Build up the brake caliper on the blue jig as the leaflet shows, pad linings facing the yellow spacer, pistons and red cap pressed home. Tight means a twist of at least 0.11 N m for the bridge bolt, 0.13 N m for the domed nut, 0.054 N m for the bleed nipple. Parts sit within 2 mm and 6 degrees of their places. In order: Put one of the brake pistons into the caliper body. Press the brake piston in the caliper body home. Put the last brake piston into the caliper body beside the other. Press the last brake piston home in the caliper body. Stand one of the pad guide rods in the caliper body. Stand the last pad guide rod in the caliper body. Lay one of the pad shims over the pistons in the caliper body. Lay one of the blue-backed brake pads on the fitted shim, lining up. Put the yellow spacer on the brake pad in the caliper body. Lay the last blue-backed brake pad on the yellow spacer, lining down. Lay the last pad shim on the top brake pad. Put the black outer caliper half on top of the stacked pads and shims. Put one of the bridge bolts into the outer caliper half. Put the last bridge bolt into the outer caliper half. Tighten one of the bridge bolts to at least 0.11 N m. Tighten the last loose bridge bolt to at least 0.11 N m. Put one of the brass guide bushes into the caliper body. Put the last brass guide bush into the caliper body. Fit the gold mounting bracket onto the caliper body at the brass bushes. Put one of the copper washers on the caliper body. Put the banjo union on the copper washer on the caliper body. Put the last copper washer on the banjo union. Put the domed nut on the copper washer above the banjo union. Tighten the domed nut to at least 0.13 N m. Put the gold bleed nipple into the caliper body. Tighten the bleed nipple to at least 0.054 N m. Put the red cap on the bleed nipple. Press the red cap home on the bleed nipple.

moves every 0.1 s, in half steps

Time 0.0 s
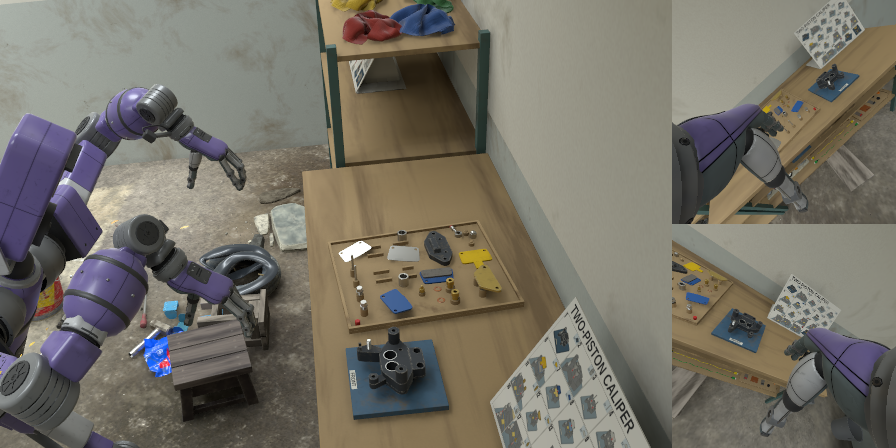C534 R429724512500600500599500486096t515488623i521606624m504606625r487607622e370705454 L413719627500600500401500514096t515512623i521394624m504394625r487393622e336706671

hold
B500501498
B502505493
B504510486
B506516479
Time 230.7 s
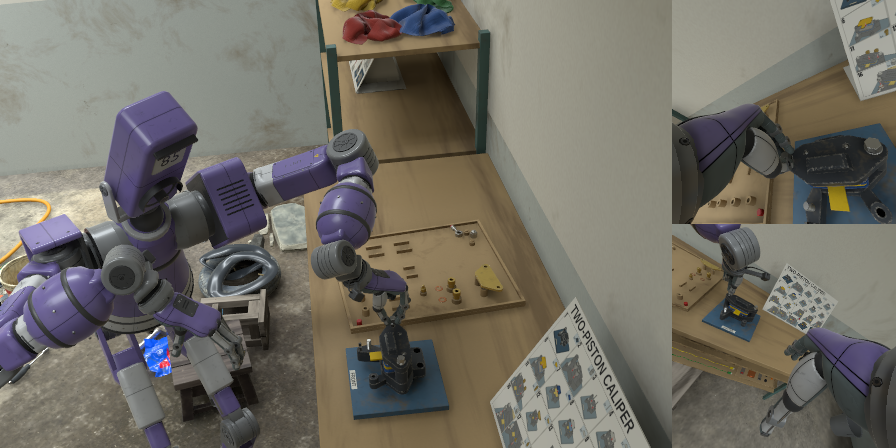C534 R424732500500600500599500486096t515488623i521606624m504606625r487607622e335716486 L509767557505600502411506455006t514465624i523446625m507442625r490457556e493701616

hold
L500508500
L500514500
hold
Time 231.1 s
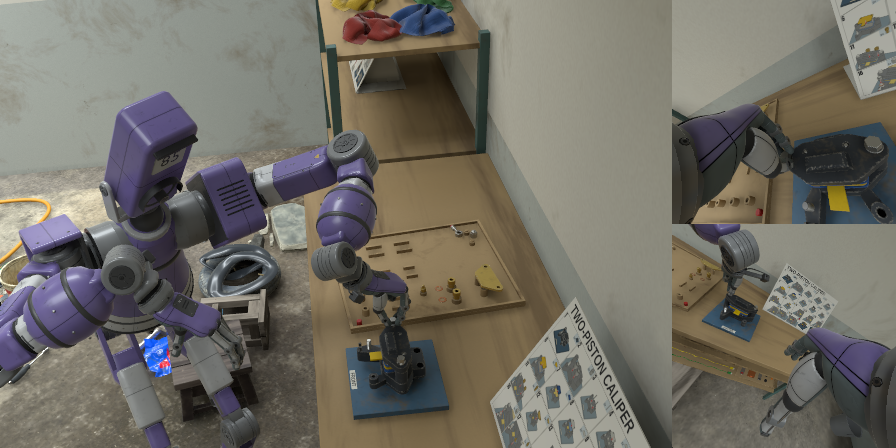C534 R424732500500600500599500486096t515488623i521606624m504606625r487607622e335716486 L509768557505600502411506455006t514464624i523446625m507441626r490457556e493702616

hold
hold
L498502498500542500500
L498502500500584502500t501486495
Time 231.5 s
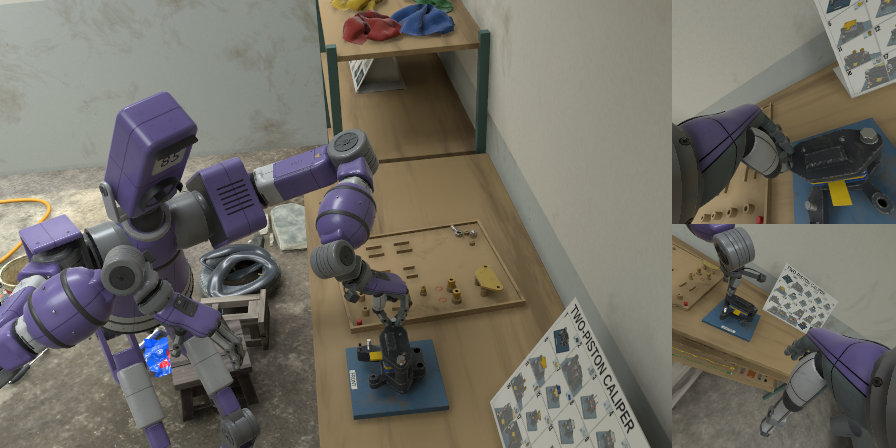C534 R424732499500600500599500486096t515488623i521606624m504606625r487607622e335716486 L509768557506600501404506473005t513464624i523446625m507441625r490457556e493702619

L498502502500606502500
L498502502498606500500
L498502500498608500500t500485495m498513494
L500502500498606500500
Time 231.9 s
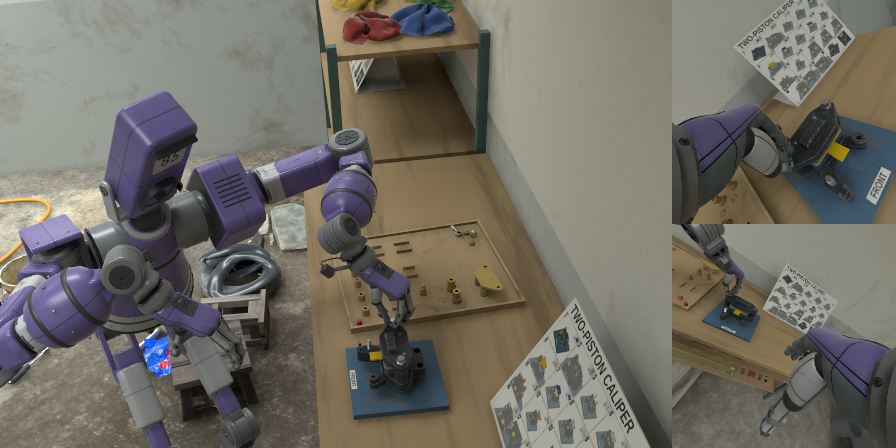C534 R424732500501600500599500486096t515488623i521606624m504606625r487607622e335716486 L509768557504600497411505545005t515464624i523446625m506442625r490457556e492714643

L500502502498602500500
L502502502498602500500
L502502502498600500500
L504502502498596500500
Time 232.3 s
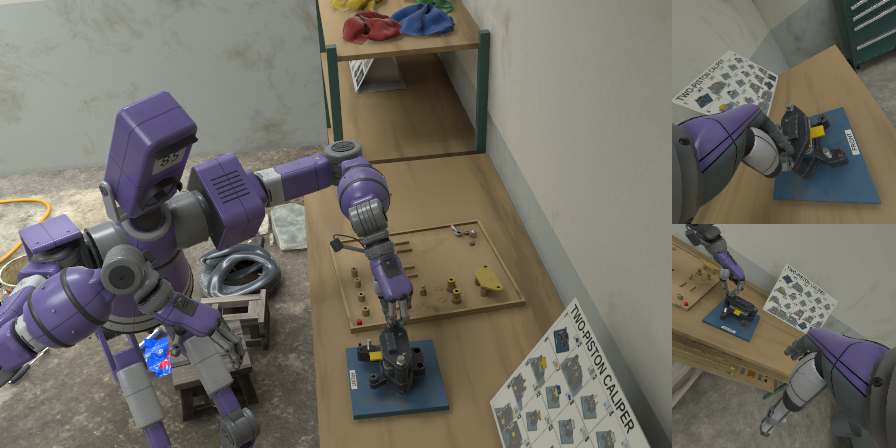C534 R424732500501600500599499486096t515488623i521606624m504606625r487607622e335716486 L509768557501600495463505593004t515464624i523446625m505443625r490457556e487727655

L504502502498592500500
L504504500500590500500t499485494m501510495
L506504499500594500500e523454455
L506502499500600500500
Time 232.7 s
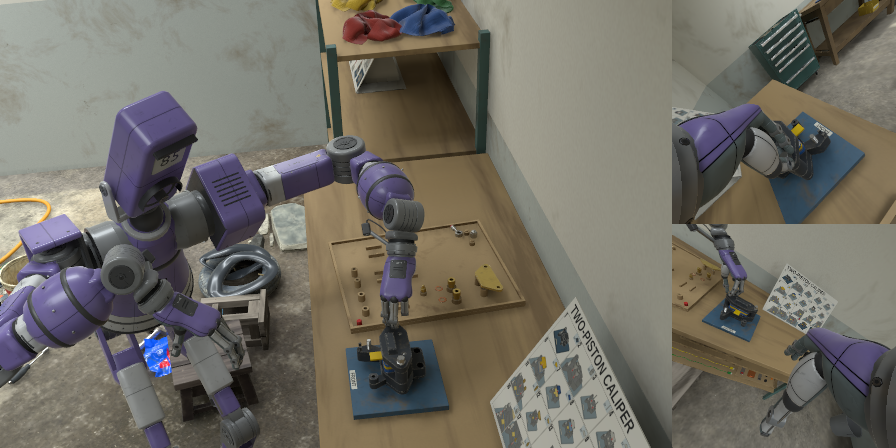C534 R424732500501600500599499486096t515488623i521606624m504606625r487607622e335716486 L509769558498600495527505596005t516464624i523446625m506443625r490457556e489722651

L504502498500606500500
L504502498500606500500t497485495m499510495
L504502496498590502500
L503500494498552502500
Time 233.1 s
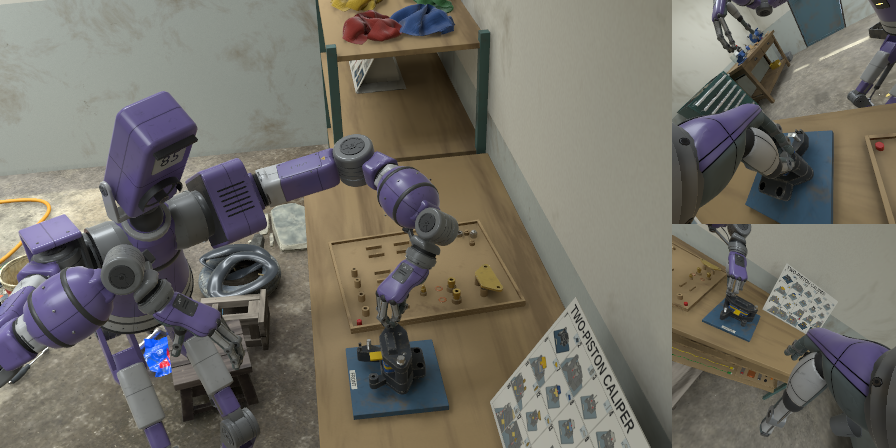C534 R424732500500600500599500486096t515488623i521606624m504606625r487607622e335716486 L509769558495600496581506559005t516464624i523445625m506443625r490457556e495713633

L501500494
hold
hold
L502498496t497491497i500503499m500506497
L504494496498492502500t499498500i500501500m500501500
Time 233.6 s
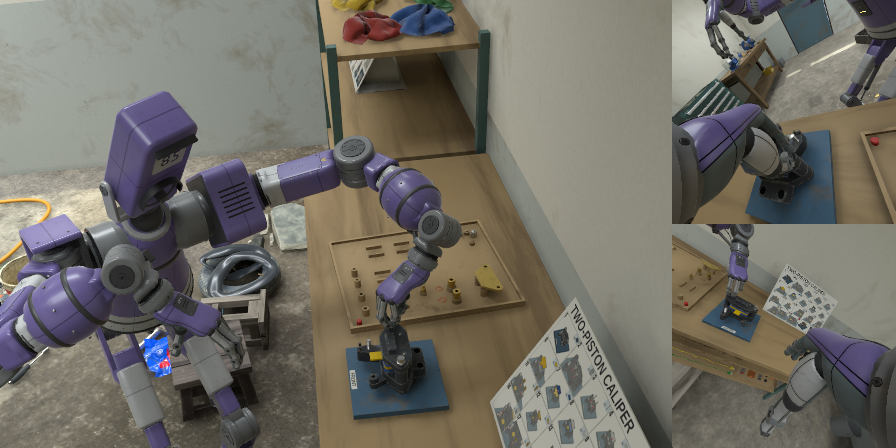C534 R424732500500600500599500486096t515488623i521606624m504606625r487607622e335716486 L509769558495600497583506556005t516464624i524445625m506443625r490457556e495712630

L504492496498452500500t500501500i500499500m500499500
L502492498500410500500t500502500i499498500m500499500
L498494502500394500500i499499499m500498499
L496496500500396500500t500502500i499499500m500497500
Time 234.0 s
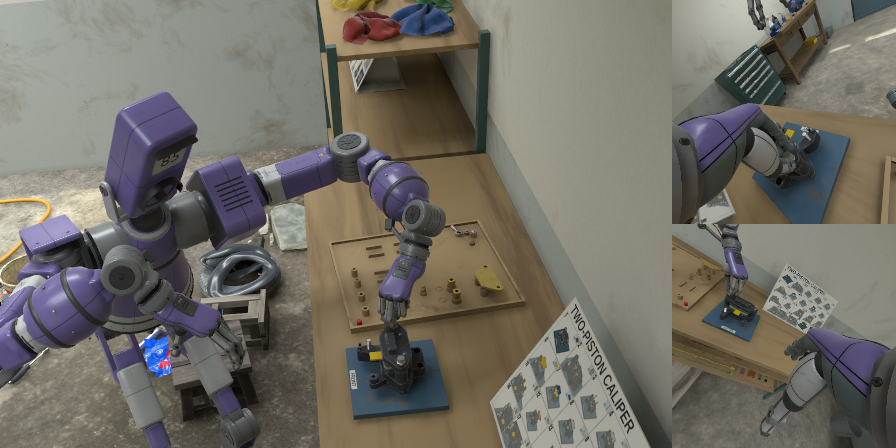C534 R424732500501600500599500486096t515488623i521606624m504606625r487607622e335716486 L510768558497600495545506589010t516467624i524441626m506441625r490457556e492717645

L496498498498400500500t499505500i499493499m500494500r500501503
L498498498498404502500i500492499r500501505
L498498498498406500500i500494500r500501505
L498500498500404500500i501498500r500501506
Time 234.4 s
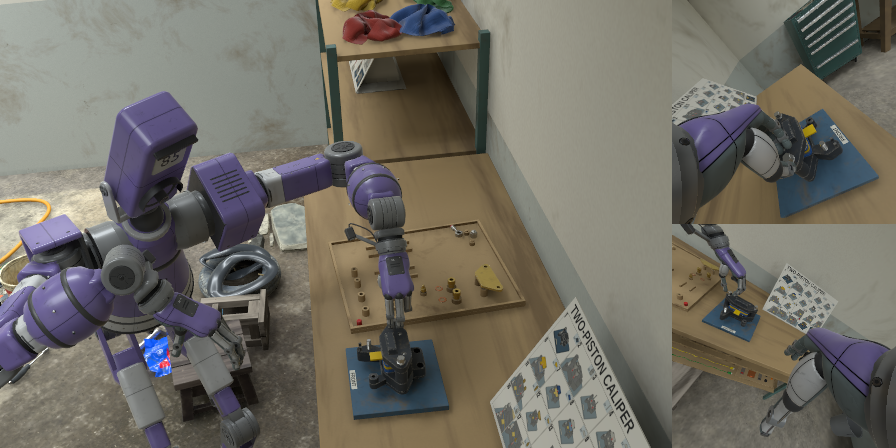C534 R424732500500600500599500486096t515488623i521606624m504606625r487607622e335716486 L509767557501600493478507597021t515471624i523434625m506436625r490458560e487728656

L500500498500404500500i500501500r500501505
L500500498500402500500r500501505
L500500498500398500500e526432443
L500500498500392500500
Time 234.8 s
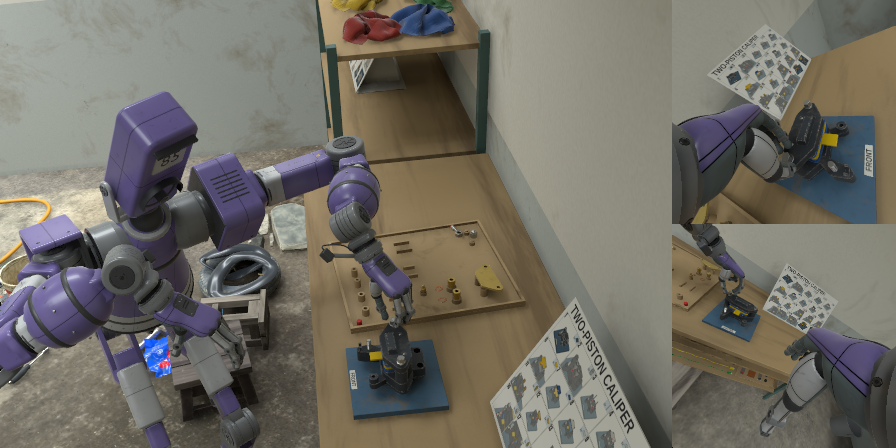C534 R424732500500600500599500486096t515488623i521606624m504606625r487607622e335716486 L509767557505600496421507560021t515471624i523435625m506435625r490459566e490721651

L500502496502388500500
L502500496502382500500
L502502496502380500500
L502504496502380500500
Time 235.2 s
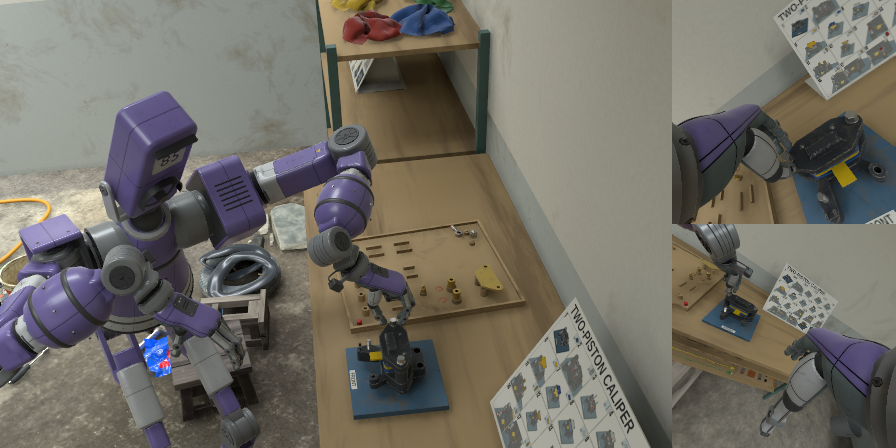C534 R424732500500600500599500486096t515488623i521606624m504606625r487607622e335716486 L509767557506600500401506484021t515472624i523435625m506435625r490459566e493703625

L502506496502380500500e487466373
L502504496502388500500
L500502498502422500500
L500502500500454500500
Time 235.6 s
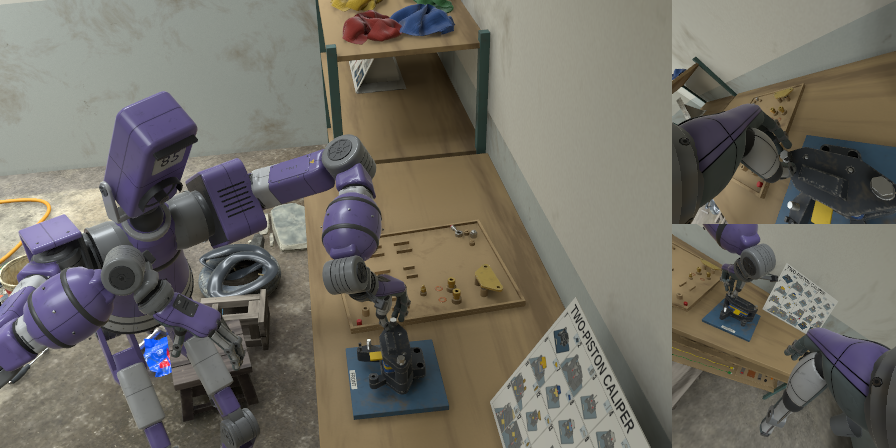C534 R424732499500600500599500486096t515488623i521606624m504606625r487607622e335716486 L509768556504600505438507422021t515472624i523435625m506435625r490459566e491699604

L500502500500482500500
hold
L500500500
hold
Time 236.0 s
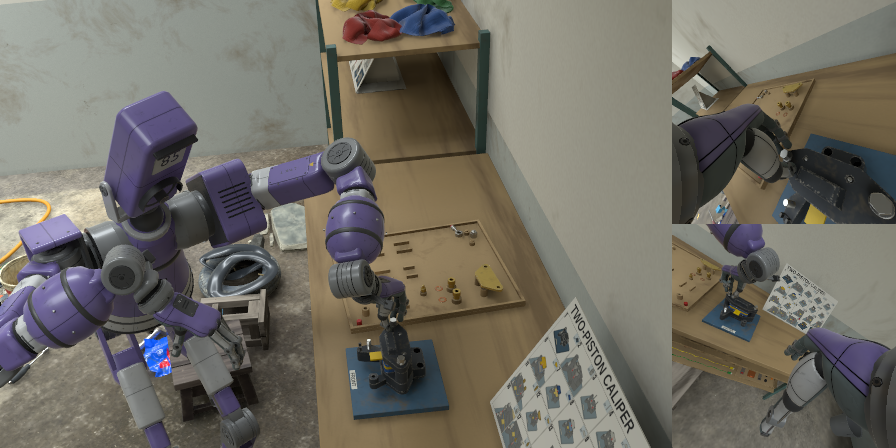C534 R424732500500600500599500486096t515488623i521606624m504606625r487607622e335716486 L509768556504600506445507417021t515472624i523435625m506435625r490459566e491699603

Lt500496500i500503500m500503500
Lt500495500i500504500m500504500
L500500502500500502500i500504500
Lt500496500i500505500
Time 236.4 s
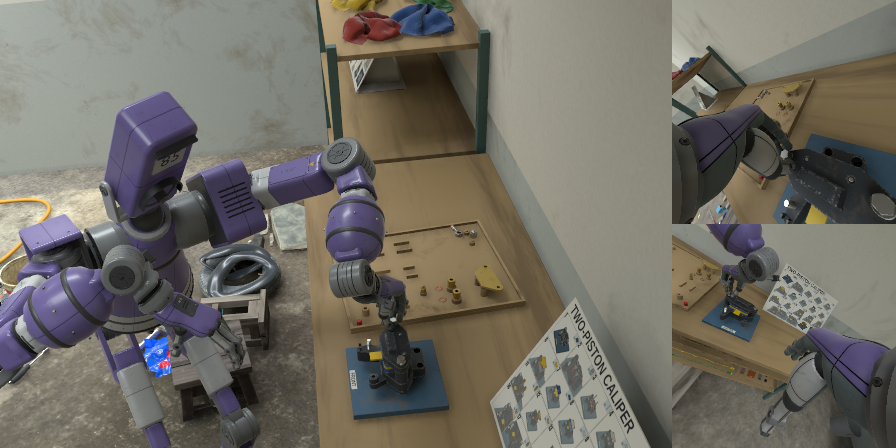C534 R424732500500600500599500486096t515488623i521606624m504606625r487607622e335716486 L509768557503600506445507417013t515467624i524439625m506438625r490459566e491699603

L500500500500498500500t500496500i500505500m500499500
Lt499496500i500499500
L500500500500514500500t500498499i500501499m500501500
L500500500500554500500t500493498i499505499m500506499r500500498
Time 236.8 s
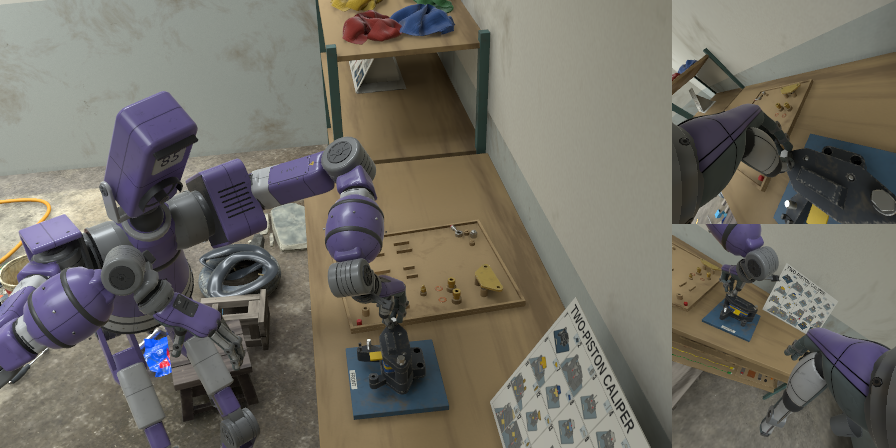C534 R424732499500600500599500486096t515488623i521606624m504606625r487607622e335716486 L509768557504600506439507421010t515464624i524440625m506438625r490459566e491699603

L498500502500590500500t501492497i499506498r500500497
L498500504498606500500t501491497i499505499m500506498
L498500504498610500500t500490496i499504498m500506497r500500497
L498500504500610500500t499488496i499505499r500500497e507542626
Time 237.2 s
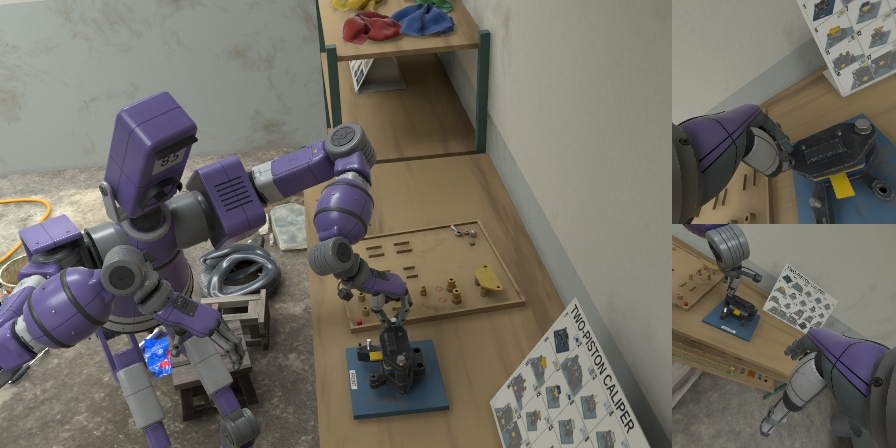C534 R424732500501600500599500486096t515488623i521606624m504606625r487607622e335716486 L509769557506600501402506484006t517462624i523443625m506441625r490459562e492699621

L500500504500610500500t499487495i499506498
L500500504498610500500m500506498r500500497
L502500504498608500500t498487496
L502500504498606500500r500499497
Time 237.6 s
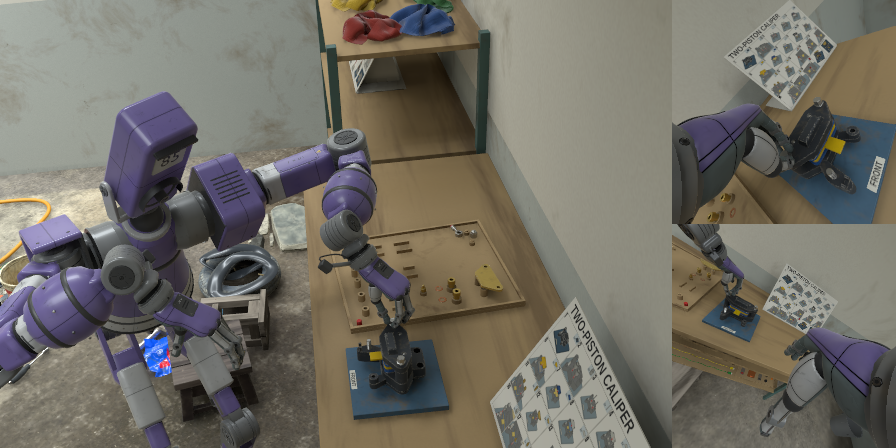C534 R424732500501600500599499486096t515488623i521606624m504606625r487607622e335716486 L509769557505600496419506558005t517462624i523443625m506441625r490459559e491716647

L504500502498602500500
L504502502498596500500
L506502501500596500500t498487495m500506497r500499498
L506502501500594502500
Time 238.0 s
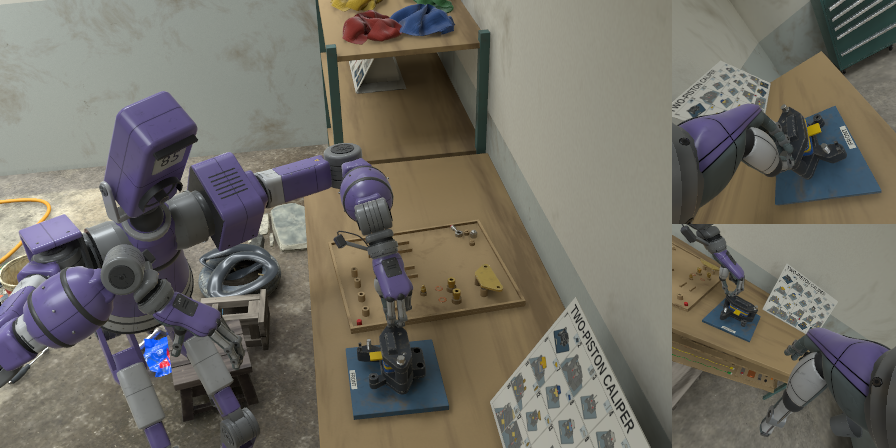C534 R424732500501600500599499486096t515488623i521606624m504606625r487607622e335716486 L509769558502600494474506596005t516463624i523444625m506441625r490458557e487729657

L506502499500592502500
L506502499498590502500
L506500499498592502500e525434439
L508500497500596500500
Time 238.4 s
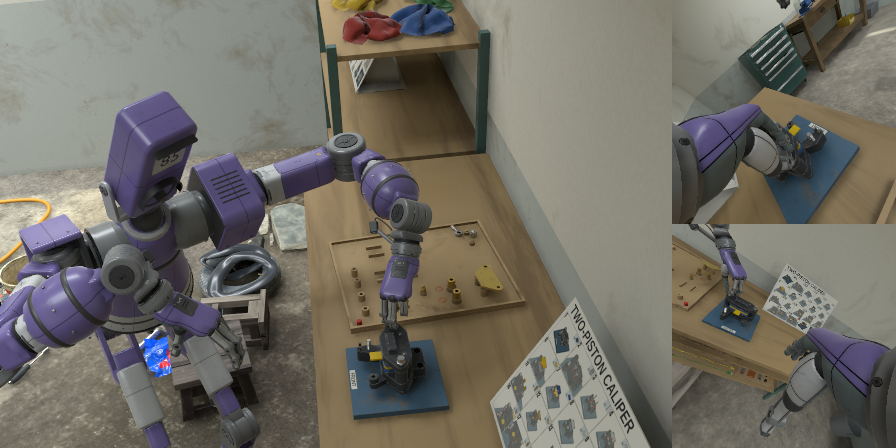C534 R424732500501600500599499486096t515488623i521606624m504606625r487607622e335716486 L509769558497600494538506592005t516462624i523443625m506440625r490458556e490720650

L505500495498602500500
L505500493498602502500
L503500492498568502500
L501498492500530502500t497488495r500499500
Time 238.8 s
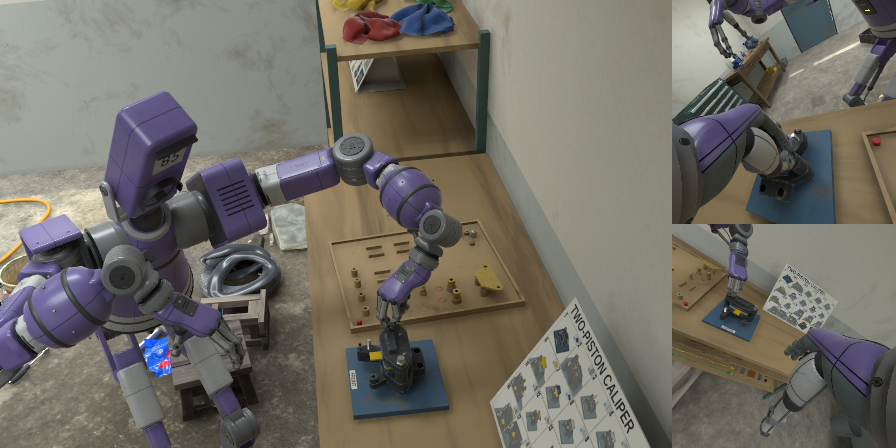C534 R424732500500600500599500486096t515488623i521606624m504606625r487607622e335716486 L510769558494600496582508556005t517462624i524443625m506441625r490458556e495711630

hold
L499498494500500500500
hold
hold
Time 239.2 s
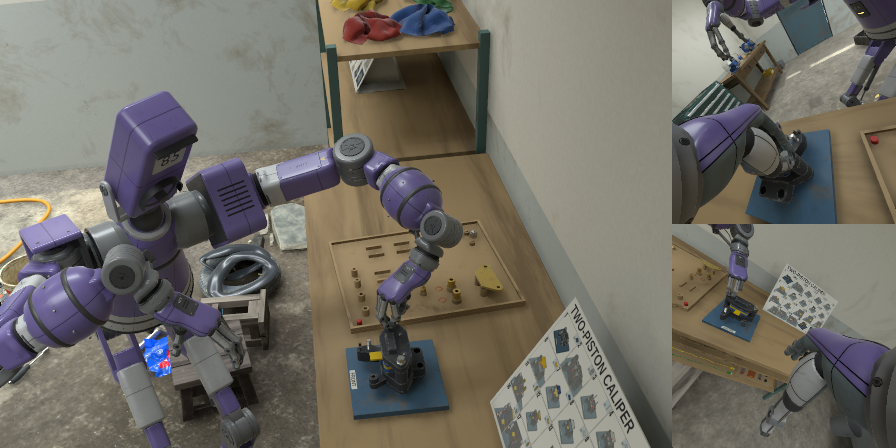C534 R424732500500600500599500486096t515488623i521606624m504606625r487607622e335716486 L510769558494600496583507555006t517463624i523443625m506441625r490457556e495711629

L501496494t496490497i499504499m500505498
L501494494500490500500t499496499i500501500m500502500
L500492496502450500500t500501500i500499500m500499500
L500492498502410500500t500501500
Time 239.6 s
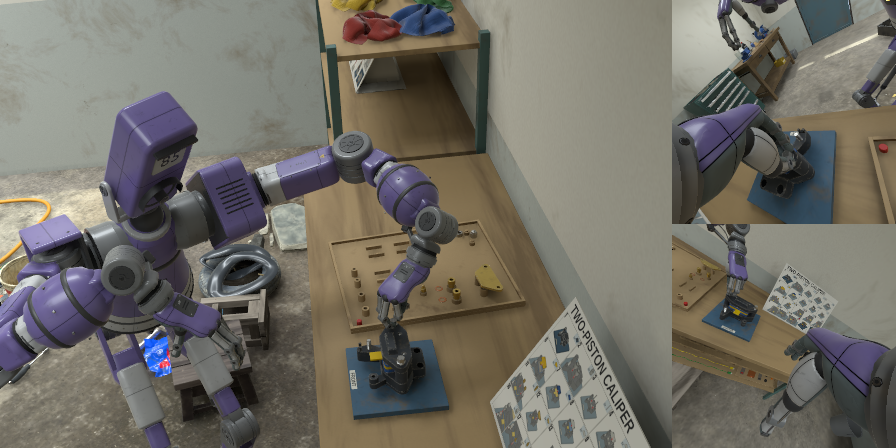C534 R424732499500600500599500486096t515488623i521606624m504606625r487607622e335716486 L510768558496600496569506572009t517465624i524442625m506440625r490457556e494711634

L498494500500396502500t500501499i500499499m500498499
L496496500500396502500t500502500i500498500m500497500
L496498498500402500500t500503500i499497500m500496500
L498498498500406500500t500503500i499497500
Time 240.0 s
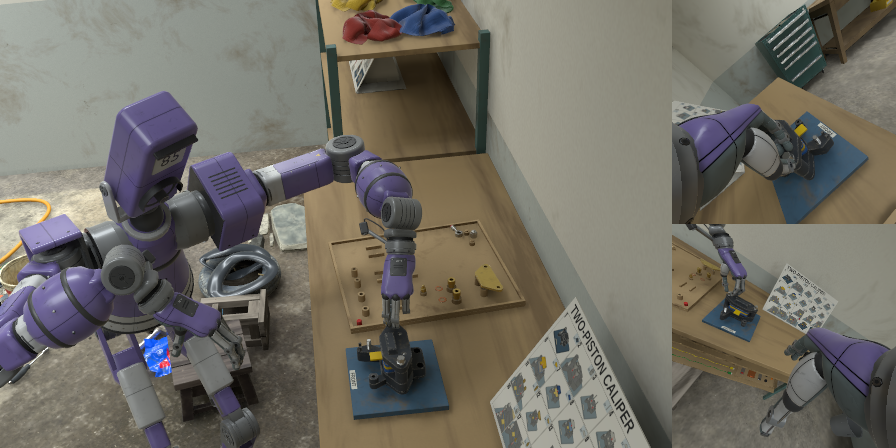C534 R424732500500600500599500486096t515488623i521606624m504606625r487607622e335716486 L509767558499600494505506600015t517468624i524439625m506437625r490457556e489722653

L498498498500408500500m500499500
L498500498500404500500t500502500i500498500r500501502
L500500498500402498500t499502500r500502506
L500500500500400498500m500499500r500503507
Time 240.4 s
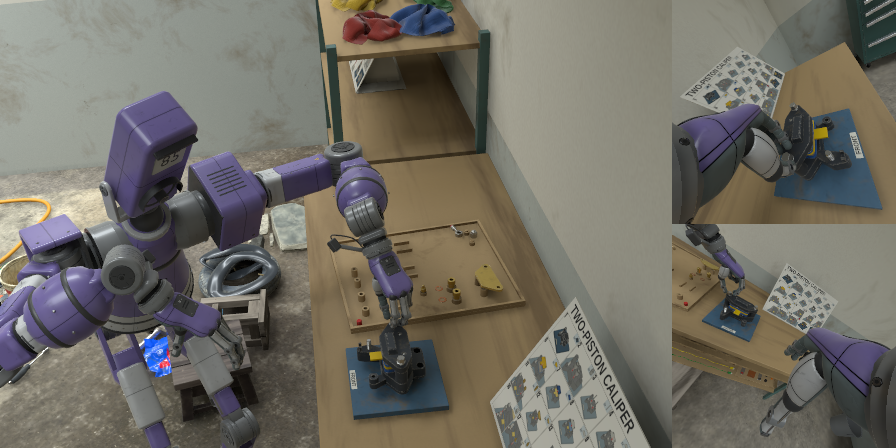C534 R424732500500600500599500486096t515488623i521606624m504606625r487607622e335716486 L509767557503600495442506581018t516470624i523436625m506436625r490458560e487728656

L500500498500398500500i500499500r500502507e522420445
L500500496500394500500t499501500
L499500494500386500500r500500503
L502498496500384498500
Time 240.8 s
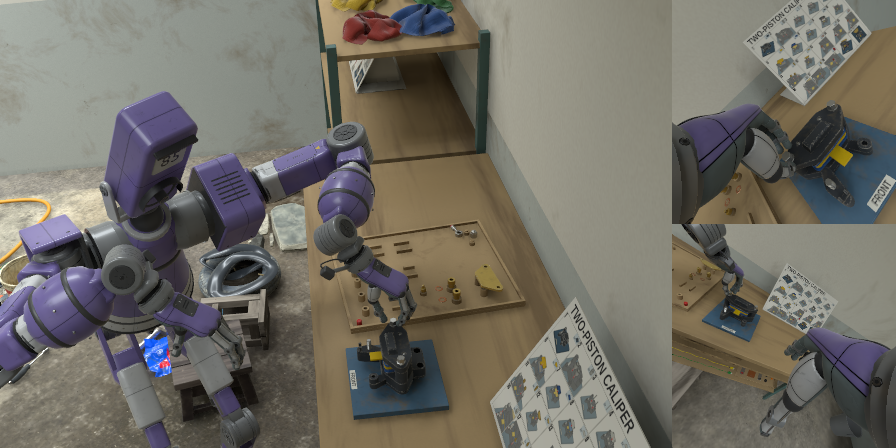C534 R424732500500600500599500486096t515488623i521606624m504606625r487607622e335716486 L509767557506600499402506518020t515471624i523436625m506435625r490460565e492708640

L502500496502378500500
L502504496502380500500
L502506496502380500500
L502506496500386500500
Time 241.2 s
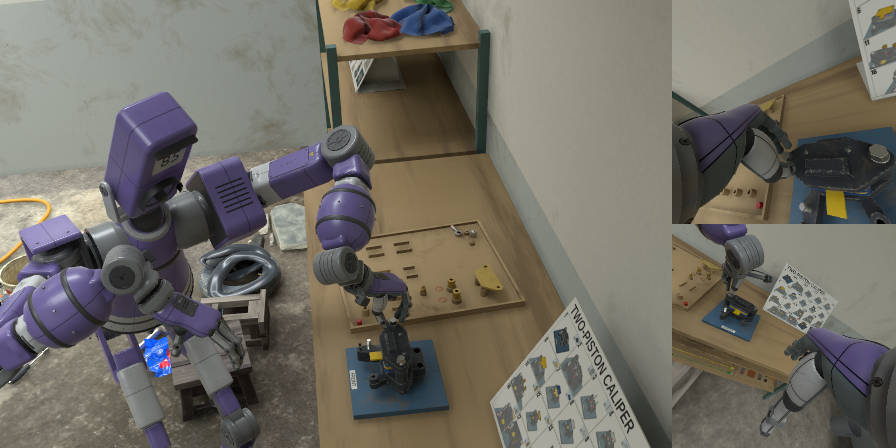C534 R424732500500600500599500486096t515488623i521606624m504606625r487607622e335716486 L509768557505600504422507438020t515471624i523436625m506435625r490460566e491696612

L500504496500418500500
L500502498500454500500e500514466
L500500502500480500500
hold
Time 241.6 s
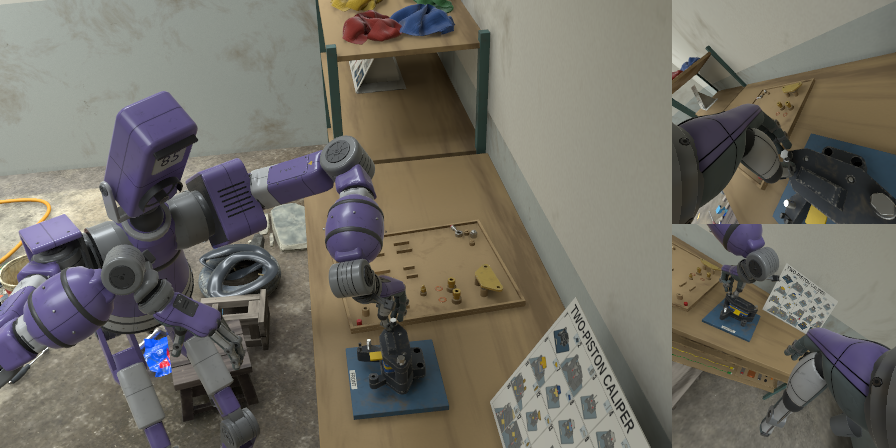C534 R424732500500600500599500486096t515488623i521606624m504606625r487607622e335716486 L509768557504600506445507417020t515471624i523436625m506435625r490460566e490698603

L500500500
hold
Lt500498500i500503500m500503500
Lt500496500i500504500m500504500
L500500498i500504500m500504500
Li500504500m500504500
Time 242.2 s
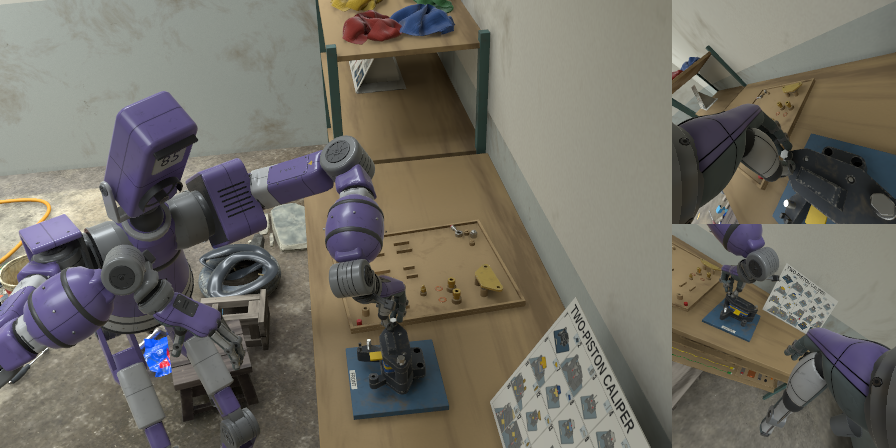C534 R424732500500600500599500486096t515488623i521606624m504606625r487607622e335716486 L509768557504600506445507417015t515468624i523439625m506438625r490460566e490698603

Lt500497500i500505500m500499500
Li500499500
L500502498500510500500t499497501i500499500
L500502500500548500500t499497501
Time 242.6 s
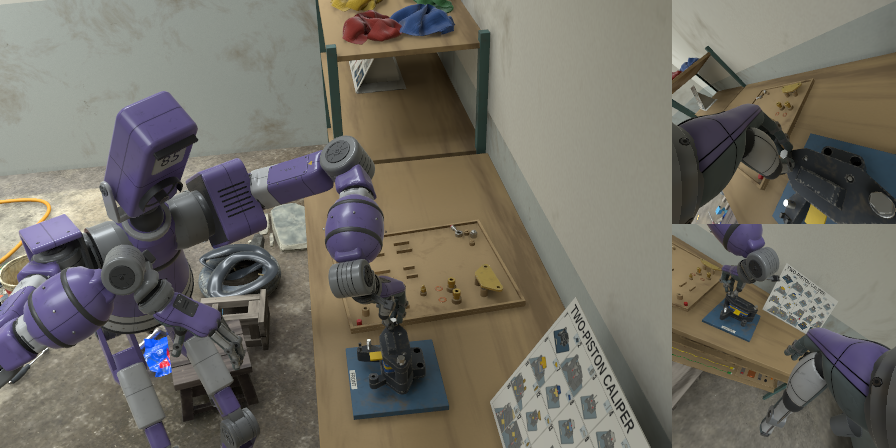C534 R424732500500600500599500486096t515488623i521606624m504606625r487607622e335716486 L509769556504600506443507418012t515465624i524439626m506436625r490460566e490698603

L500500502500586500500t500501500i500502500m500501500
L498500504500608500500t501497498i500505499m500504499r500500499
L498500504500608500500t501493497i499507498m500506498r500500497
L498500504500608500500t500491497i499506498m500506498
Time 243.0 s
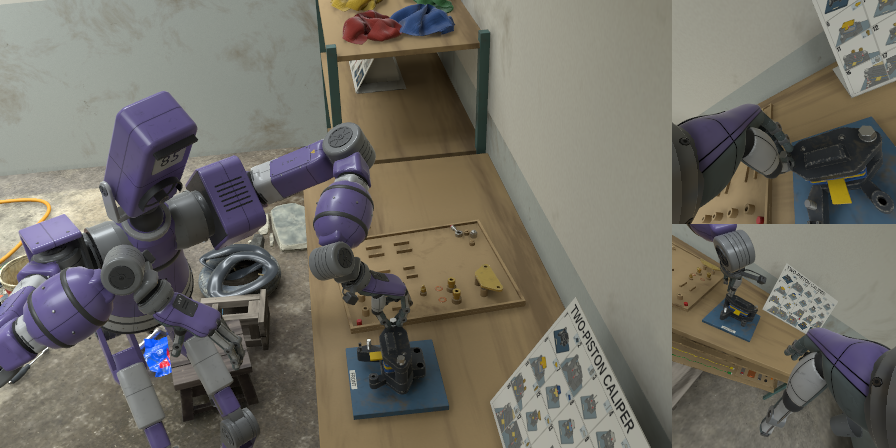C534 R424732500501600500599500486096t515488623i521606624m504606625r487607622e335716486 L509769557506600502404507473008t516464624i524443625m506439625r490460565e492698619

L500500504500608500500t499491498r500500497
L500500504498610500500t499490497r500500497
L502500504498608502500t499489496i500504499m499505498
L504500504500602500500t499488496m499506498r500500497
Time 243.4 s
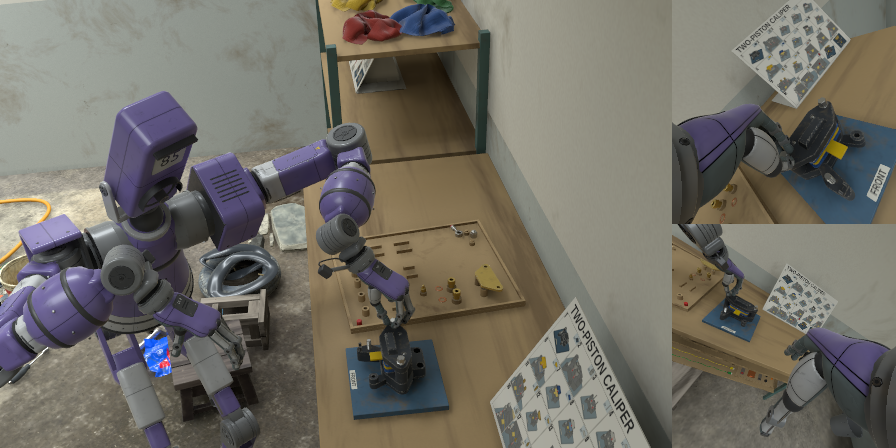C534 R424732500501600500599499486096t515488623i521606624m504606625r487607622e335716486 L509769557505600497413506549006t517463624i523445624m506439625r490460561e491713646

L504500504500598500500t499487495i499504499r500499497
L506500501498594500500t499486495m500507497
L508500501498592502500
L508500501498592502500r500499498
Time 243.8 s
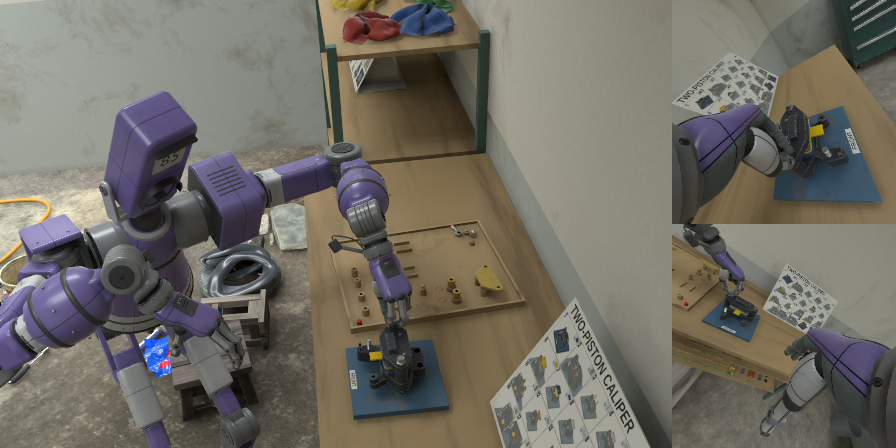C534 R424732500501600500599499486096t515488623i521606624m504606625r487607622e335716486 L508769558503600495463506593004t517462624i523447624m506440625r490459558e487729656

L508500499498592502500
L508500499498592502500e518440464
L510500499500592502500t497486495m500506498r500499499e523428441
L510500497500592502500
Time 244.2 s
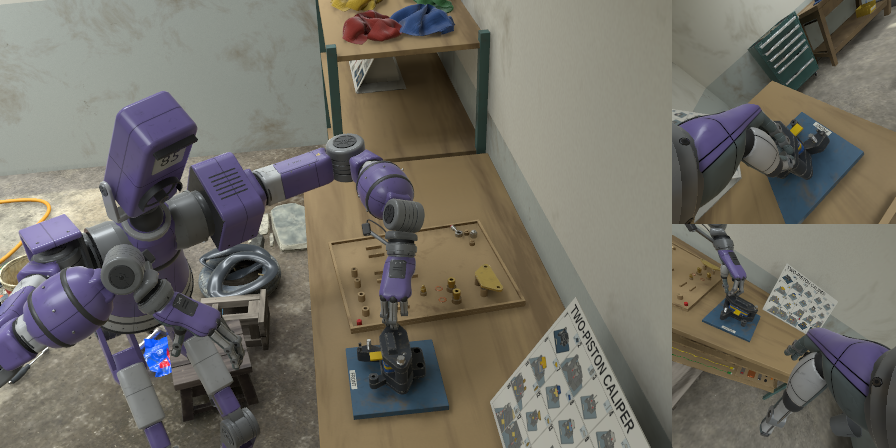C534 R424732500501600500599500486096t515488623i521606624m504606625r487607622e335716486 L509769558498600495528506596004t518462624i523446624m506440625r490458556e490720650

L509500493498600502500
L507498491498604502500t495487495
L505498489498576502500
L503498490498538502500
